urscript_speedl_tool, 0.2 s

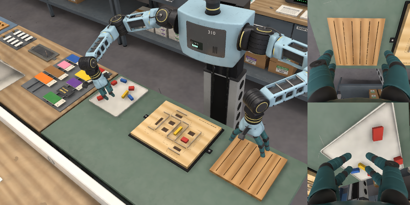R -345 1059 1238, 26 96 8, -29 0 96, 31, tips 18 -24 131, 19 24 131, -19 23 131, -19 -23 131. L 267 972 779, 0 100 1, -76 -1 65, 112, tips 18 66 131, 19 -66 131, -19 -66 131, -19 66 131. Base. Camera 1124, -7 68 73, 99 10 0

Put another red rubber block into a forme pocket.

speedl(in_tool([0.080, 0.129, -0.018, -0.11, 0.01, -0.38]), a=5) # right
rq_move(185) # right
set_thumb([0.000, 0.000, 0.000]) # right
set_index([0.000, 0.000, 0.000]) # right
set_middle([0.000, 0.000, 0.000]) # right
set_ring([0.000, 0.000, 0.000]) # right
speedl(in_tool([0.000, 0.002, -0.001, 0.00, 0.00, 0.00]), a=5) # left
rq_move(0) # left
set_thumb([0.000, 0.000, 0.000]) # left
set_index([0.000, 0.000, 0.000]) # left
set_middle([0.000, 0.000, 0.000]) # left
set_ring([0.000, 0.000, 0.000]) # left
set_base([0.000, 0.000, 0.00])
